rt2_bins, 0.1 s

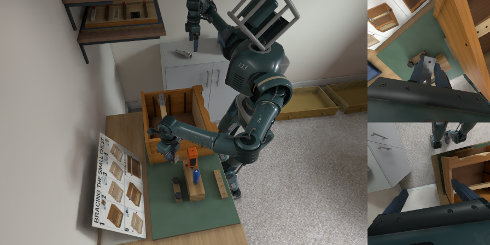R 275 -274 1217, -1 0 -100, 0 100 0, 110. L 495 291 1000, 0 1 -100, -73 -68 0, 28. Base. Camera 533 853 1850, -12 -66 -75, -98 18 0

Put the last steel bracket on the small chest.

0 128 128 128 128 128 128 0 128 110 136 129 128 107 194 128 128 128
